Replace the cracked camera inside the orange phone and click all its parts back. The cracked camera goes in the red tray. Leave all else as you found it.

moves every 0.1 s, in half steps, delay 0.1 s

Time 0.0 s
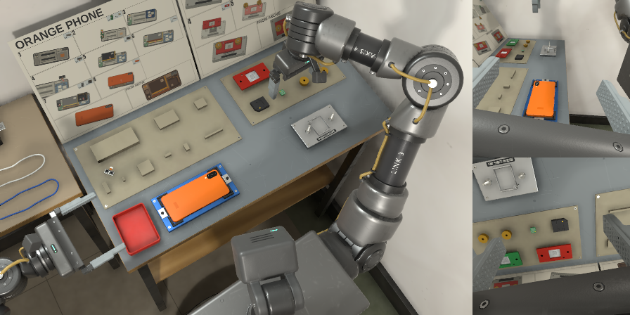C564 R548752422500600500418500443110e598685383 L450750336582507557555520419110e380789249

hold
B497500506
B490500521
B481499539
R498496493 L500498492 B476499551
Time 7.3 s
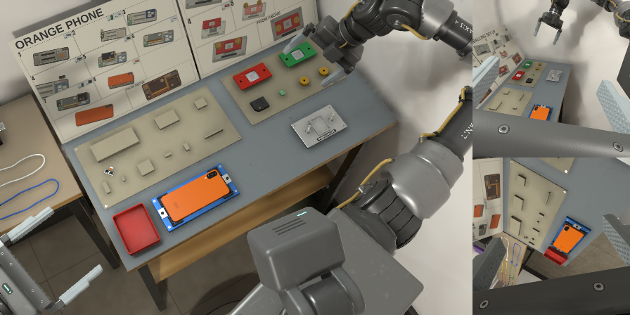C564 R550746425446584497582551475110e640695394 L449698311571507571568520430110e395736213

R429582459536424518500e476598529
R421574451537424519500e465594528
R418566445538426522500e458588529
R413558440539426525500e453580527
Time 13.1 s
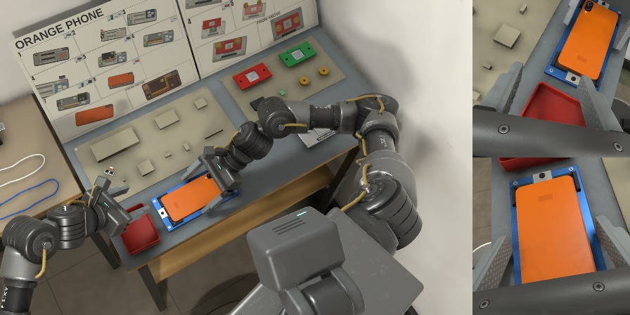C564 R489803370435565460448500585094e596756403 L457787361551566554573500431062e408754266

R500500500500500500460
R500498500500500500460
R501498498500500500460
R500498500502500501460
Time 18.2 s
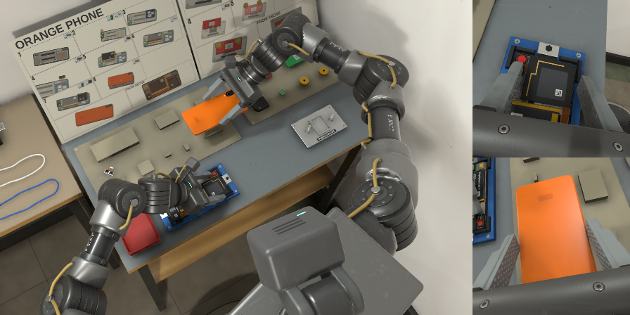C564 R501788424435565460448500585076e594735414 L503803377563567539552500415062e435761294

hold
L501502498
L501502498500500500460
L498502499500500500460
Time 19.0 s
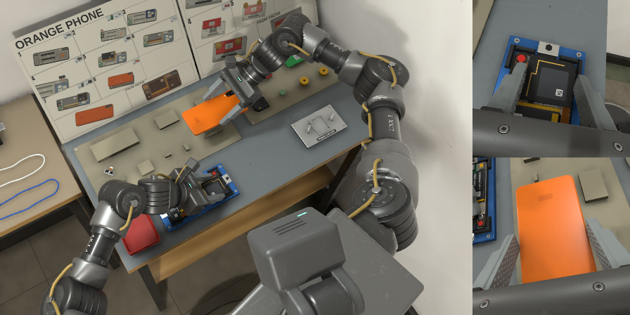C564 R501788424435565460448500585076e594735414 L504803377564566539552500415054e435762294

hold
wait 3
L498494499
L497486501
L488470503499496502500
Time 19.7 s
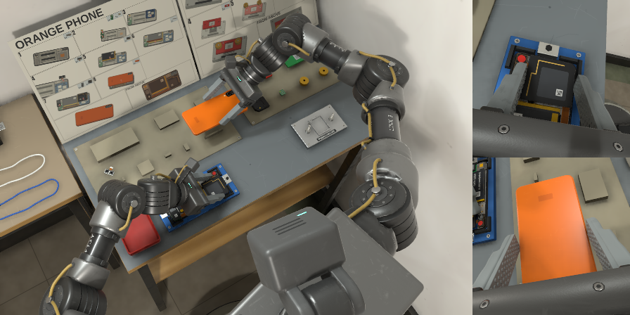C564 R501788424435565460448500585076e594735414 L503802377563567539553500415054e434761294

L474460508500492500500
L444464516500484500500
L419478524500476500500
L403490530500470500500
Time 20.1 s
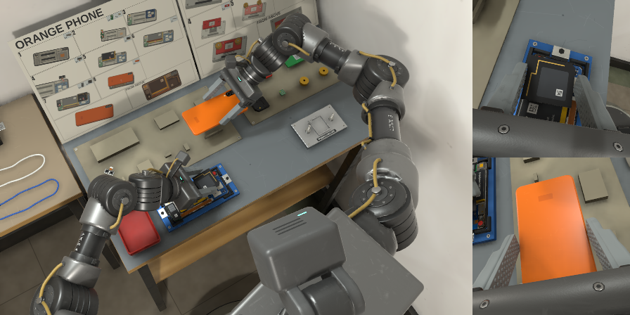C564 R501788424435565460448500585076e594735414 L493796380559567545561500421054e429758293

L400498531500466500500
L398502530500464500500
L398504530500464500500e481506474
L401508529500468500500
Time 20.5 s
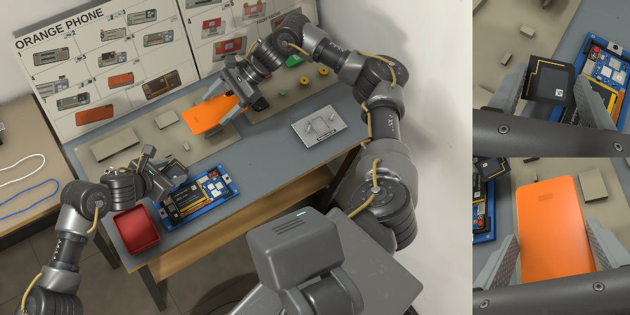C564 R501788424435565460448500585076e594735414 L473796386547567558578500438054e424757288

L406516527502470501500
L431526521502478501500
L459536512500484500500
L484532506
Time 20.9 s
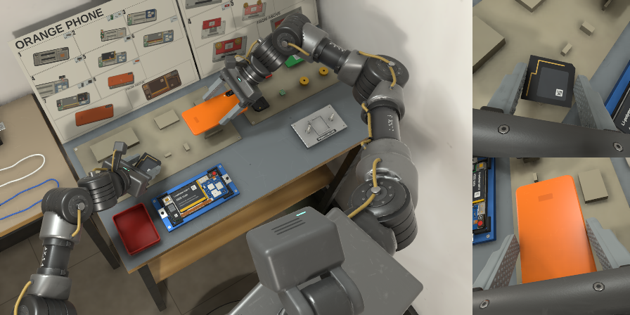C564 R501788424435565460448500585076e594735414 L458801391537567565587499451054e423758285

L496522500
L501512498
L501508498
L500504500
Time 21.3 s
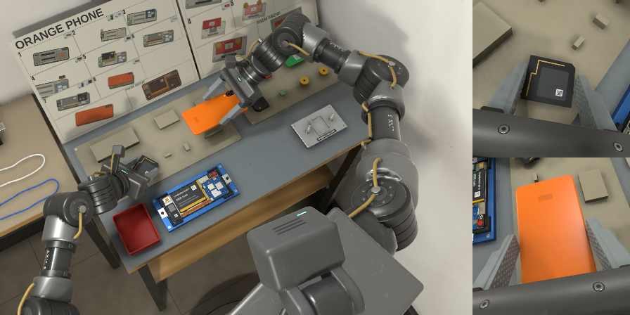C564 R501788424435565460448500585076e594735414 L458804391536567565588500452054e423760285

L500504500500498500500
R500500500
hold
hold
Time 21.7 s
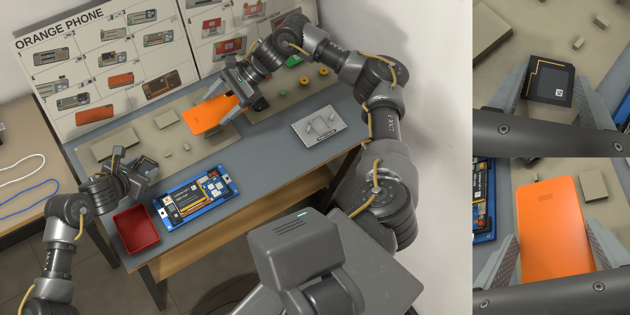C564 R501788424435565460448500585076e594735414 L458804391535566566588500453054e423760284

L500504500500502500510
L500504500498502499508
L500504500498500499500
hold
L505486498500502500500
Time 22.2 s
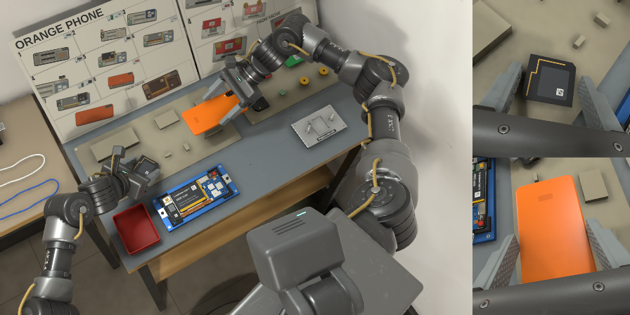C564 R501788424435565460448500585076e595735414 L458804391536567565588500453062e424760284

L517464497502506501500
L544458496503516499460
L580470493503528499460
L605488491503536497470
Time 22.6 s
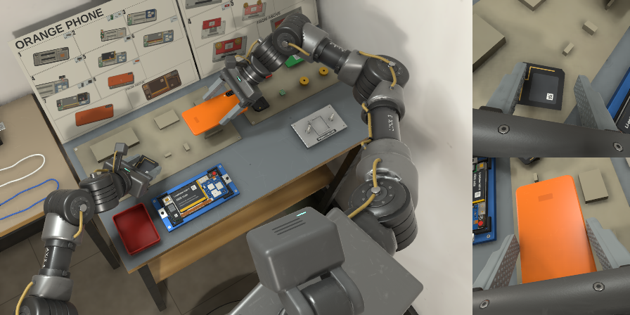C564 R501788424435565460448500585076e595735414 L464798390540566563584500446041e424758287

L610498491503540497500
L609504488504540495500e539500540
L609504488504540495500e545500540
L604506488502536495500
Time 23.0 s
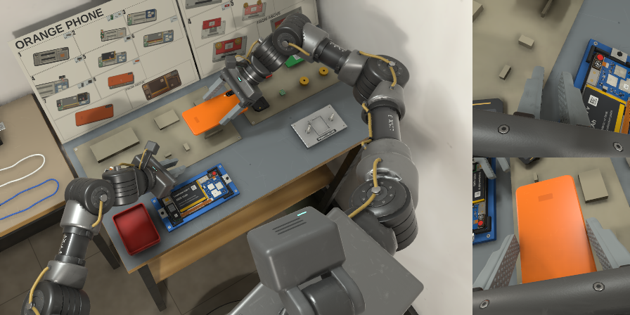C564 R501788424435565460448500585076e595735414 L486798388558563552567500425018e431758294

L592504491502528496500
L567502493501518498500
L530500496
hold
